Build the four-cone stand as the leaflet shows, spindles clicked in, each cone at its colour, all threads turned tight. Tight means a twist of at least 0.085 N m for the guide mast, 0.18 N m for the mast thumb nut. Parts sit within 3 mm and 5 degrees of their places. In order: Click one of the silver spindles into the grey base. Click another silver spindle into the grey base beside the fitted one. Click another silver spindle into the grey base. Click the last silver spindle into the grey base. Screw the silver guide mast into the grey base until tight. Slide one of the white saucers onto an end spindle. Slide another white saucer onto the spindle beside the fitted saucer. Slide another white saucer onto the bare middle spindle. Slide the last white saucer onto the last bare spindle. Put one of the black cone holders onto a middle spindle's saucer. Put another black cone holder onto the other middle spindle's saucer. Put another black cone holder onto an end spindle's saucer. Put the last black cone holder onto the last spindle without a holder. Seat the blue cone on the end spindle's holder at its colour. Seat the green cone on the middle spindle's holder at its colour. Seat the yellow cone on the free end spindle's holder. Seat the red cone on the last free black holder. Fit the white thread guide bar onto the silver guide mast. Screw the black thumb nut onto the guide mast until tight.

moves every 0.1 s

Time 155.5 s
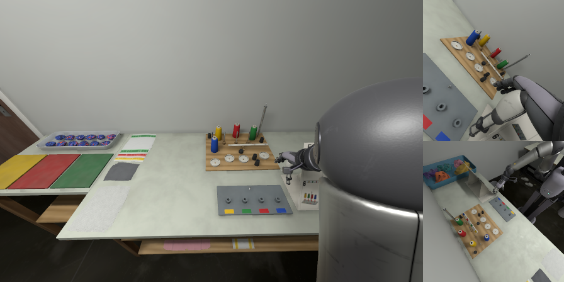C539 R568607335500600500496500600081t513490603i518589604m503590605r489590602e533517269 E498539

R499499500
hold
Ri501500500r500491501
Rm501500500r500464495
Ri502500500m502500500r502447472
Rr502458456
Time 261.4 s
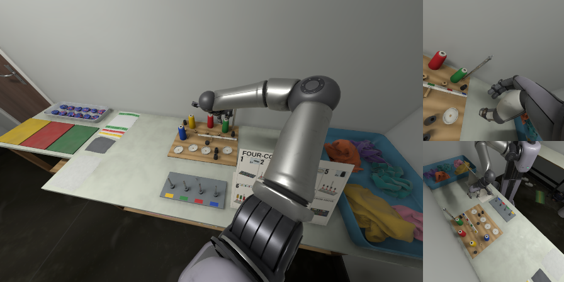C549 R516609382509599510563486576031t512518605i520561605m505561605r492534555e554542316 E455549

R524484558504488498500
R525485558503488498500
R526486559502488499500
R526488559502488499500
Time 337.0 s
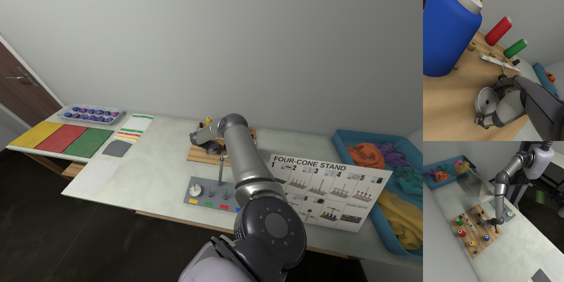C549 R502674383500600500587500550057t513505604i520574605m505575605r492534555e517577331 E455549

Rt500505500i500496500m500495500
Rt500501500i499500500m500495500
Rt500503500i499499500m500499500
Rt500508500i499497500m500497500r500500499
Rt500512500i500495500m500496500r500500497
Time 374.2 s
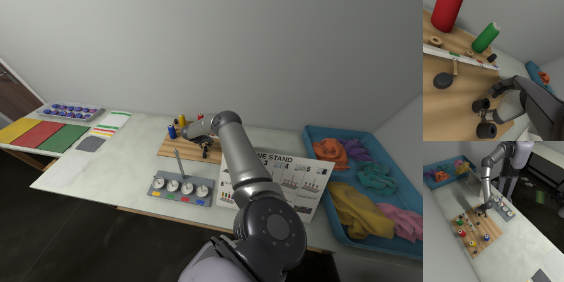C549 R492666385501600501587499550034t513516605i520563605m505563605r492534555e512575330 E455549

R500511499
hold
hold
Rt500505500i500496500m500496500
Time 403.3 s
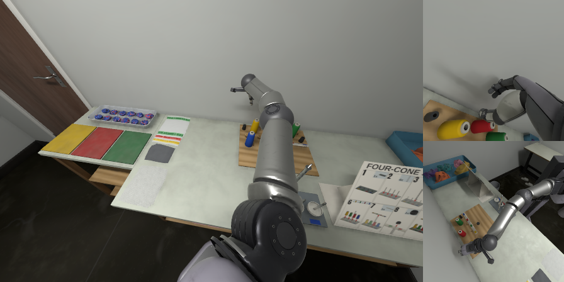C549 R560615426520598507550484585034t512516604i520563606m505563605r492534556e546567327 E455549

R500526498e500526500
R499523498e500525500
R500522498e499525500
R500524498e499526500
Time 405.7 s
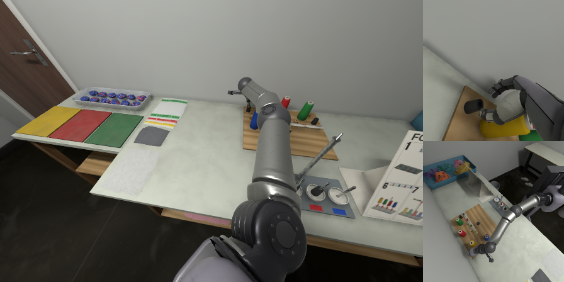C549 R556619426520598507550484585034t512516604i520563606m505563605r492534556e544567328 E455549

R497519498
R499512498
hold
hold
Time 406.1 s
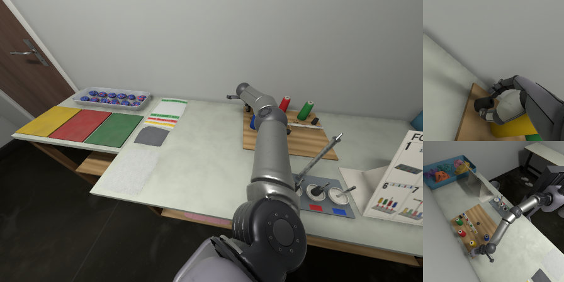C549 R556624426520598507550484585034t512516604i520563606m505563605r492534556e543569329 E455549

Rt500504501i500495500m500496500
R500499499i500494500m500495500
Rt500505500i500494500m500495500
Rt500506500i500494500m500495500
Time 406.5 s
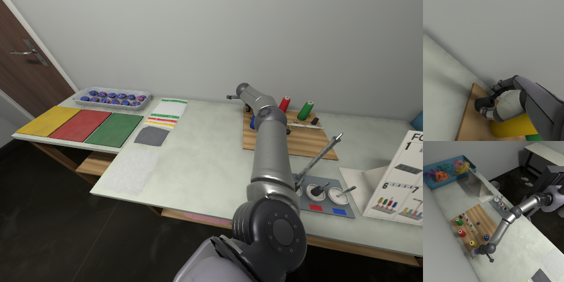C549 R556624426520598507550484585025t513520605i520557606m505558605r492534556e543570329 E455549

Rt500506500i500494500m500495500
Rt500505500i500493500m500495500
Rt500502499i500497499m500499499
Rt501507498i500496499m500498499r500500499
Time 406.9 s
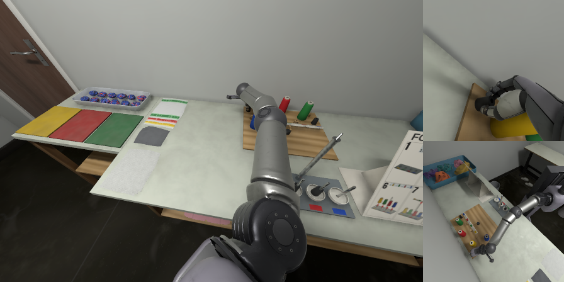C549 R556624426520598507550484585019t512522605i520553606m505554606r492534556e543570329 E455549

Rt501512497i499495498m500496498r500500498
Rt501513496r500500497
Rt501512497i499493498m500495499
Rm500495498r500500498
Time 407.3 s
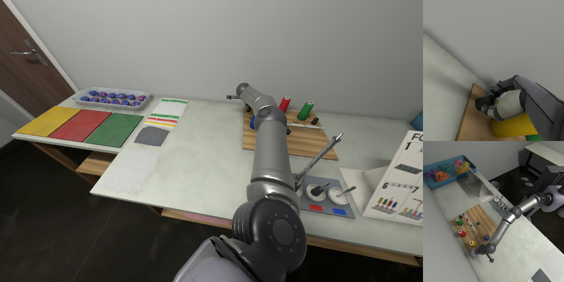C549 R556624426520598507550484585017t512524605i520553606m505554605r492534553e543570329 E455549

Rr500500498
Rt502511497r500500498
hold
Rr500500498
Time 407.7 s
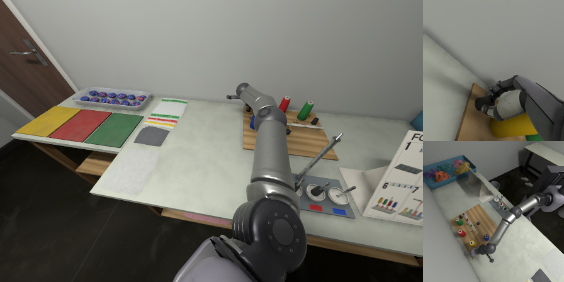C549 R556624426520598507550484585017t513524605i521553606m506554605r492534551e543570329 E455549

hold
hold
Rr500501498
R500499498
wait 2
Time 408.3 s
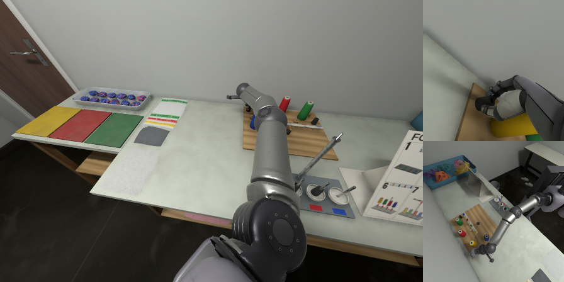C549 R556624426520598507550484585017t513524605i521553606m506554605r492535548e544569329 E455549

Ri498493498r500501499
hold
hold
R500492498
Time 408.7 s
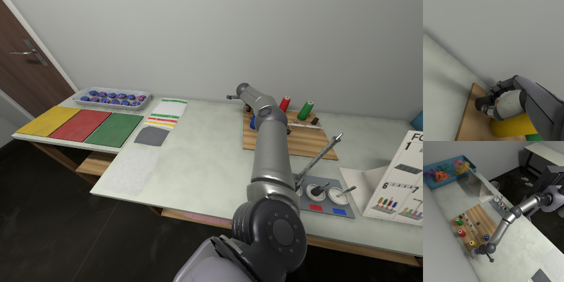C549 R556624426520598507550484585017t513524605i520553606m506554605r492536547e544569329 E455549

R500486498
R500487498
hold
hold
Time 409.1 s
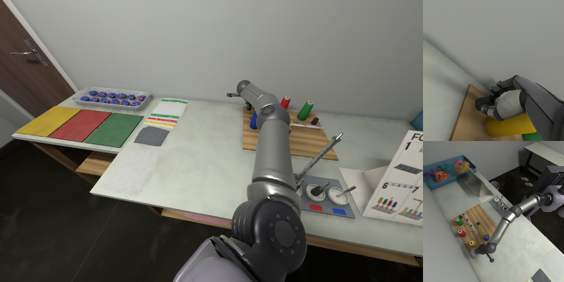C549 R556621426520598507550484585017t513524605i520553606m506554605r492536547e545568328 E455549

hold
R499498499
R499494499e499497501
R499488499e499491501
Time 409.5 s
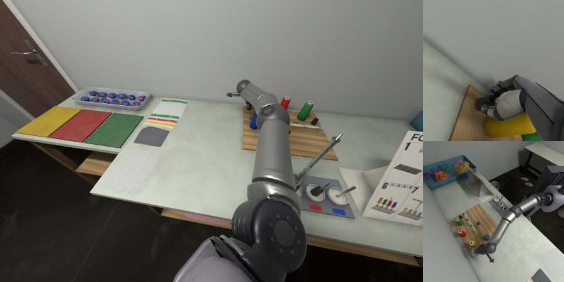C549 R556621426520598507550484585017t513524605i520553606m506554605r492536547e545569328 E455549

R500480499e499482500
R500473498e500476500
R499469498e501474500
R499470498e501474499
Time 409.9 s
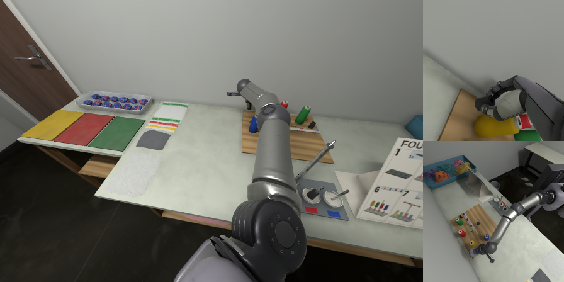C549 R556619426520598507550484585017t513524605i520553606m506554605r492536547e545568328 E455549

R500472499e500476500
R500473499e499475500
R500474499e499476500
R499474498e500475500
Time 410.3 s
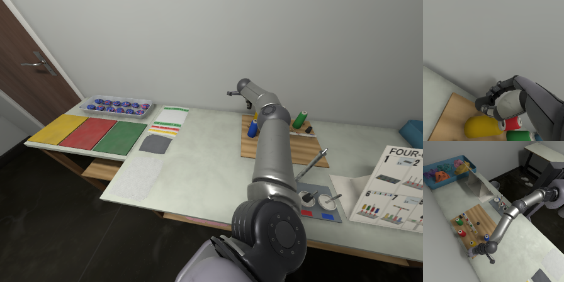C549 R556619426520598507550484585017t513524605i520553606m506554605r492536547e545568328 E455549

R499476498e500477501
R500475498e500476501
R500474499e499476501
R500477499e498476501
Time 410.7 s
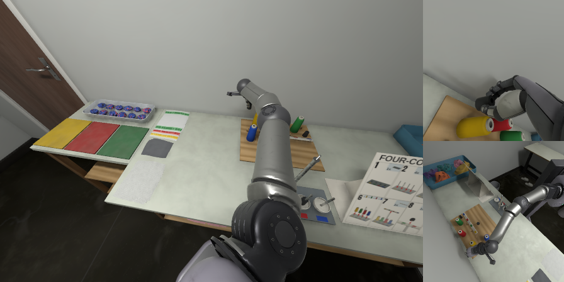C549 R556619426520598507550484585017t513524605i520553606m506554605r492536547e545569328 E455549

R499484499e498482500
R499492498
hold
hold
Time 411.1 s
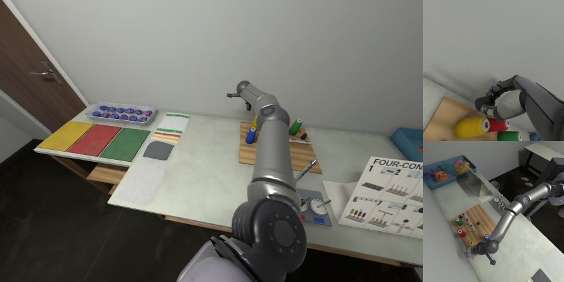C549 R556621426520598507550484585017t513524605i520553606m506554605r492536547e545568328 E455549

hold
R496488494m499496499r500501500
R490478487499501501500
R479474474499502501500
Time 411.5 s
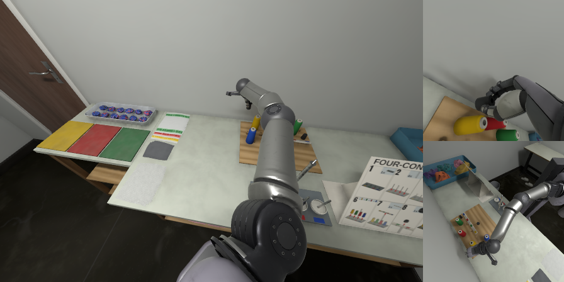C549 R554617423520598506550485585017t513524605i520553606m505554605r492536547e547566327 E455549

R470476462
R462481453500502500500
R458486450500502500500
R456490449500502500500
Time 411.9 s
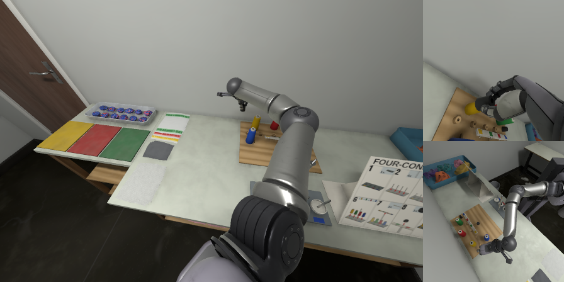C549 R541611408519598505552485584017t513524605i520553606m505554605r492537547e559564322 E455549

R456494448500502500500
R457496447500502500500
R457498447
R458499447499502500500
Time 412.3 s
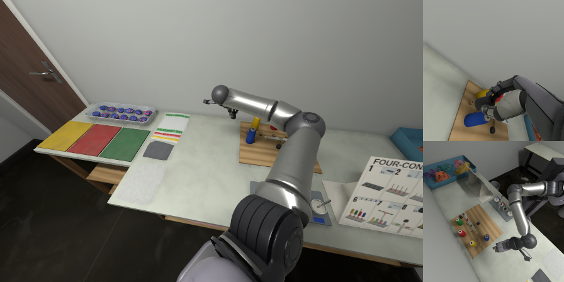C549 R526610391519598506554484583017t513524605i520553606m505554605r492537547e563567319 E455549

R458500447
R458500446499502500500
R459500446
R460500445499502500500
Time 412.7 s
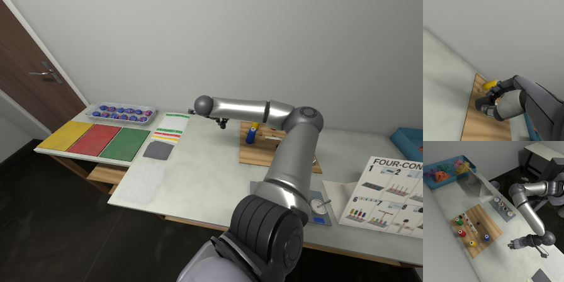C549 R512610372520598506556484582017t513524605i520553606m505554605r492537547e561563320 E455549

R462500444
R463500442499502500500e472473507
R465501441499502500500e466463504
R468501440499503499500t500512497e460456501
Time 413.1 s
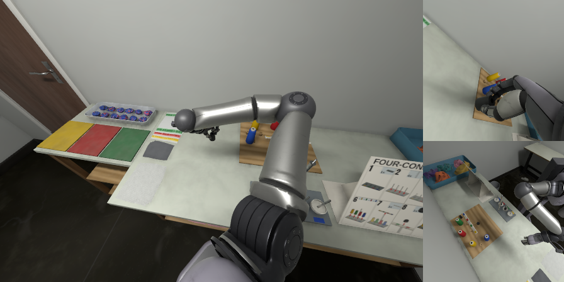C549 R499610353519598506557484581017t513524605i520553606m505554605r492537547e552554323 E455549

R472500438e456452495
R476501436499503500500e453452490
R480503435499504500500e451454485
R483510436498505500500e450466487
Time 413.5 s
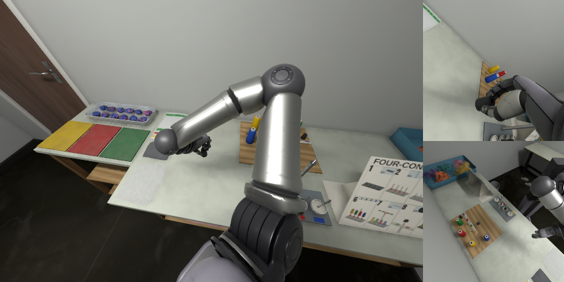C549 R492610332520598505559484579017t512524605i520553606m505554605r492537547e536538320 E455549

R485516441498505500500
R489522456
R493524472499503500500
R497519486
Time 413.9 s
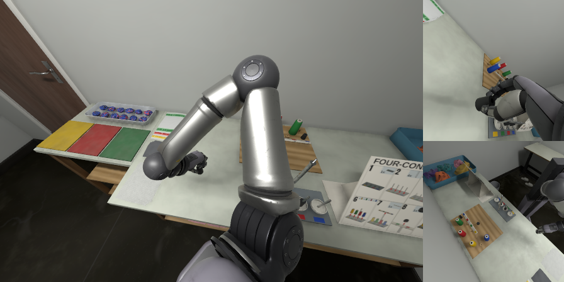C549 R488617318520598504563484576017t512524605i520553606m505554605r492537547e522533318 E455549

hold
R499503497
hold
hold
hold
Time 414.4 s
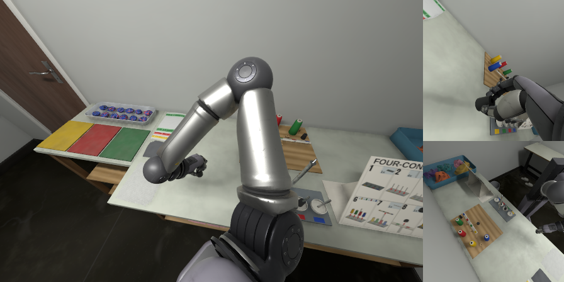C549 R488619317520598503563485576017t512524605i520553606m505554605r492537547e519534319 E455549

B497498500
B490493500
B480486500
B471480500
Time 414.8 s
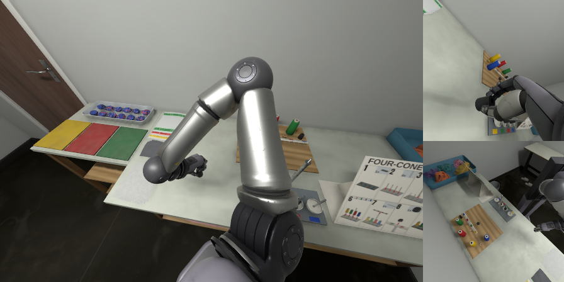C549 R489619317520598503563485576017t512524605i520553606m505554605r492537547e519534319 E455549

B462474500
B455469500
B450466501
B448464501
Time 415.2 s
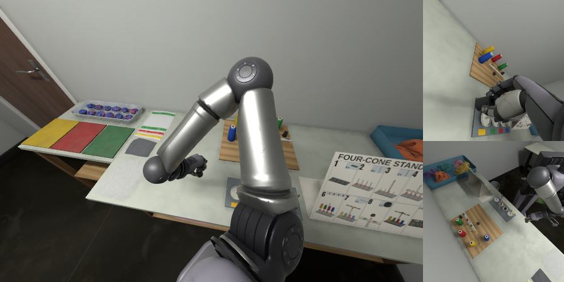C549 R488619317520598503563485576017t512524605i520553606m505554605r492537547e516534319 E455549

B448464500
B450465500
Rt502511497m501496499 B454468500
B460473500
